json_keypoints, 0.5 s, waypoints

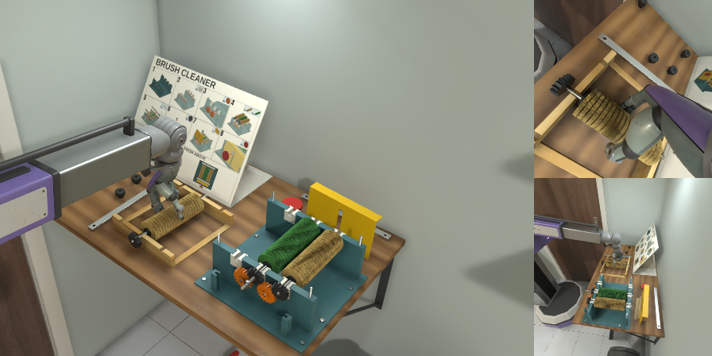R 729 58 40, -3 -50 -87, 5 86 -50, 66, tips 15 7 122, 24 88 123, 6 88 123, -9 31 78, -18 32 70. Base. Camera -12 -762 955, 66 47 -59, 61 -79 5
{"arm": {"points": [732.2, 117.8, 144.0, 726.8, 20.4, 61.8, 730.7, 95.1, 18.5], "thumb": [14.7, 6.9, 122.4], "index": [24.2, 88.3, 123.0], "middle": [6.1, 88.4, 123.2], "ring": [-8.5, 31.1, 78.2], "little": [-18.1, 32.0, 70.4]}, "base": [0.0, 0.0, 0.000]}

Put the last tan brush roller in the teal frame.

{"arm": {"points": [731.7, 116.6, 142.1, 726.9, 26.5, 55.7, 730.1, 86.6, 20.8], "thumb": [14.7, 17.3, 122.4], "index": [24.2, 80.0, 123.0], "middle": [6.0, 77.9, 123.2], "ring": [-8.5, 30.9, 77.4], "little": [-17.7, 32.2, 71.0]}, "base": [-0.1, 0.0, 0.000]}
